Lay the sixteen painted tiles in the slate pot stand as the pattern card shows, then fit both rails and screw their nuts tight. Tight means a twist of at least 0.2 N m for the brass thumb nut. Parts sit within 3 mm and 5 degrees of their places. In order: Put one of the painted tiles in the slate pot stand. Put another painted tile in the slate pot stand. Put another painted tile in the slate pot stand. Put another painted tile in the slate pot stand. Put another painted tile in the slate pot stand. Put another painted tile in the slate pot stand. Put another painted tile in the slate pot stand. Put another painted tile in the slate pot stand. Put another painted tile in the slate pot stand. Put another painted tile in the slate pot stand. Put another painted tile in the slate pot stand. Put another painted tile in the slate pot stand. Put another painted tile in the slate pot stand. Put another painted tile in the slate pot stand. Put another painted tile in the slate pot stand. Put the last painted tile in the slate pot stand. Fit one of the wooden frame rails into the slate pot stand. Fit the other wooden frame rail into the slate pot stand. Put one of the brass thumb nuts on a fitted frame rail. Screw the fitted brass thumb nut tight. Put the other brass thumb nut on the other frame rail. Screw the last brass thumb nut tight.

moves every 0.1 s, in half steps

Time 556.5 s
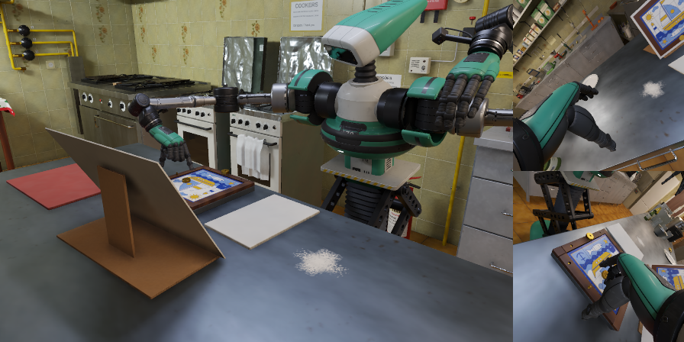C520 R435604541503600499593497462068t515490624i517604625m506542578r490541566l479539560e473560598 L594544426490599489569515571096t515512623i521394624m504394625r487393622l472396602e682551464

Ri498502499m500502497
Rt500499500
hold
hold
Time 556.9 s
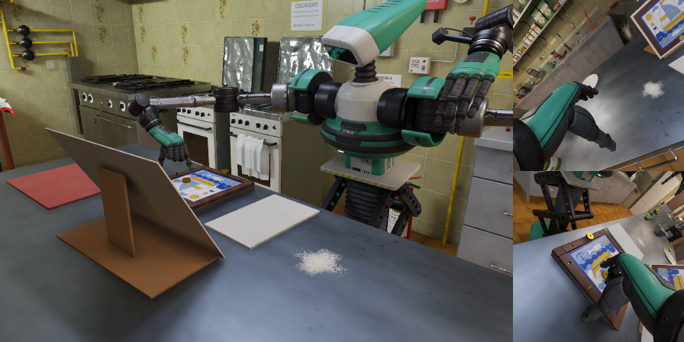C520 R435604541503600499593497462072t515487623i515603624m506544575r490541566l479539560e473560598 L594544426490599489569515571096t515512623i521394624m504394625r487393622l472396602e682551464

hold
R502498501499504504500t500501500i500499500
R504496499496508507500t500507502i500493501
R507494498491516510500t500511502i500489501
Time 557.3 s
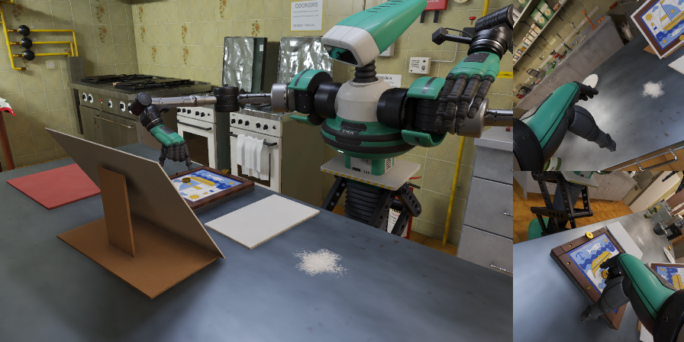C520 R435603541500600498592499460067t515489623i515599626m506544575r490541566l479539560e474560601 L594544426490599489569515571096t515512623i521394624m504394625r487393622l472396602e682551464

R508492494485522510500t500515501i500492499
R510490493480530511500t500512500
R513490491477536514500t500509499i500494499
R515488490476542518500t500510500i500489500
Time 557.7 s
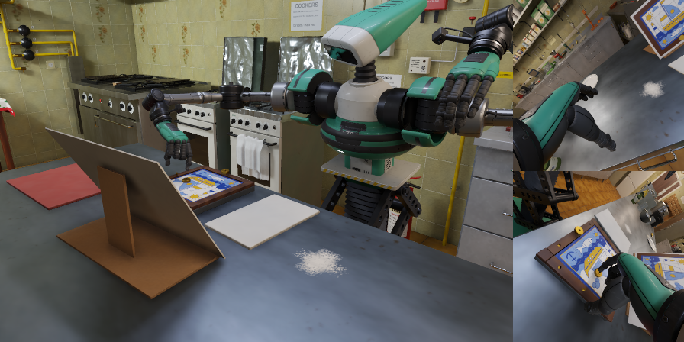C520 R437602539489598486581501441046t515505625i515589625m506544575r490541566l479539560e478559615 L594544426490599489569515571096t515512623i521394624m504394625r487393622l472396602e682551464

R518490488475546522500t500511500i500487500
R518494487474548526500t500501500i500499500
R521498485475550530500t500505500i500496500m500500498r500500499l500500499
R521504483479550531500t500499500m500500499r500499500l500501500
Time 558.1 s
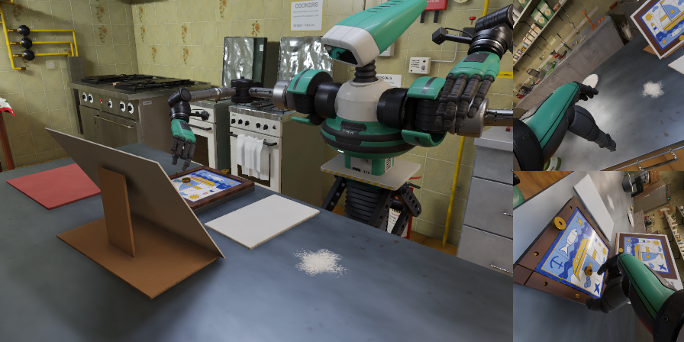C520 R440601536464591478555502416035t515512625i515581625m506544574r490541566l479539559e489556633 L594544426490599489569515571096t515512623i521394624m504394625r487393622l472396602e682551464

R522506481482548532500t500503500l500500501
R520506481485542531500t500504500i500497500m500500501r500500501l500500501
R518506482490536526500
R515510484493532523500t500502500i500498500
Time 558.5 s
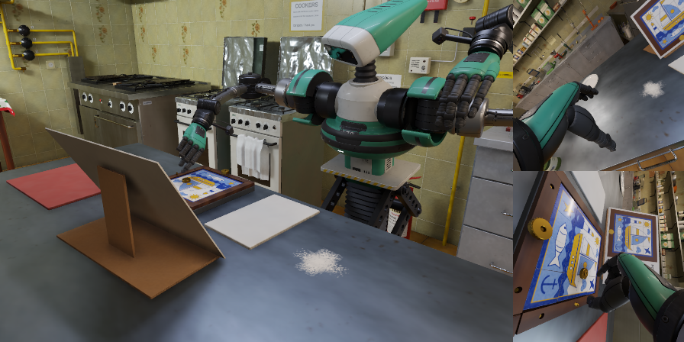C520 R443602532439578486525502403028t515516625i516576625m506544574r490540566l479539560e495553639 L594544426490599489569515571096t515512623i521394624m504394625r487393622l472396602e682551464

R515512484495532526500t500506499i500492499m500500499r500500498l500500498
R515514484497532526500t500500499i499500500m501500500r500500499l500500499
R511510482497530524500t500501500m500500501r500500501
R508508486498526520500m500500501r500500501
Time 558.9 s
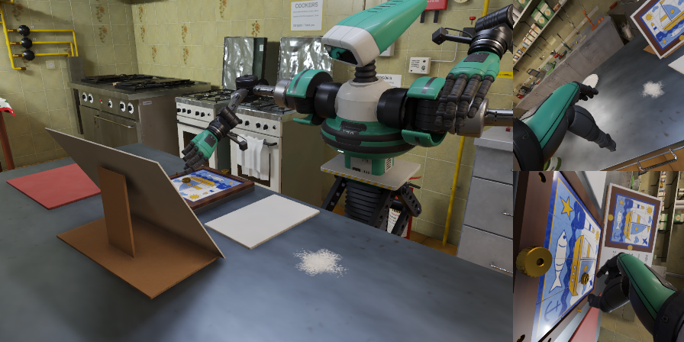C520 R445604529424565499502501400025t515519624i515574625m507544574r490540565l478539559e492555636 L594544426490599489569515571096t515512623i521394624m504394625r487393622l472396602e682551464

R505506489500520515500
R504504493499514510500
hold
hold
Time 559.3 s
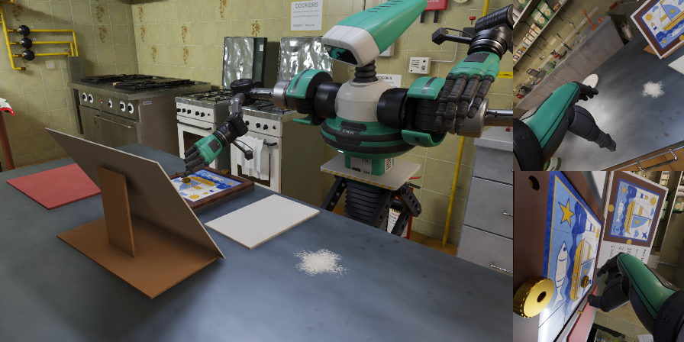C520 R446604528420559507491500400026t515519624i515575625m506544575r490540566l478539559e488558632 L594544426490599489569515571096t515512623i521394624m504394625r487393622l472396602e682551464

hold
hold
hold
R498508499502500501500
R498518499504500501500
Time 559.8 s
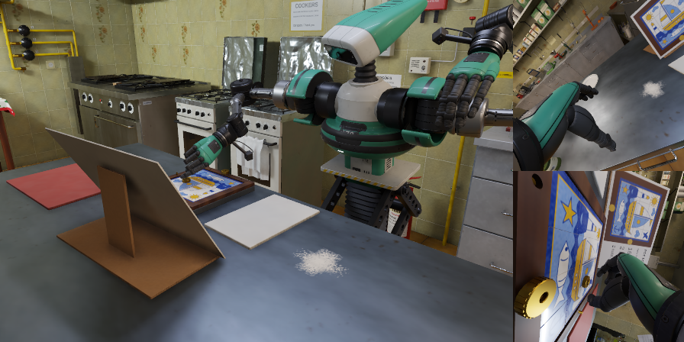C520 R446606528419559508491501400026t515519624i515575625m506544575r490540566l478539559e488558632 L594544426490599489569515571096t515512623i521394624m504394625r487393622l472396602e682551464

R500522500
R499518502
R499514502
R500510500
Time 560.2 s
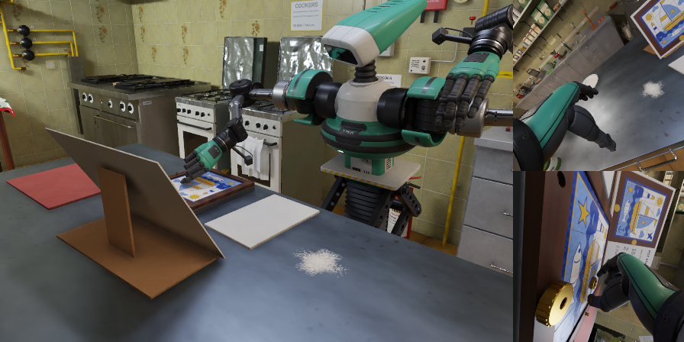C520 R445610528419558508491502400026t515519624i515575625m506544575r490540566l478539559e487559631 L594544426490599489569515571096t515512623i521394624m504394625r487393622l472396602e682551464

hold
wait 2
R502502499t500506500i500495500
R504506499499498498500
Ri500495500
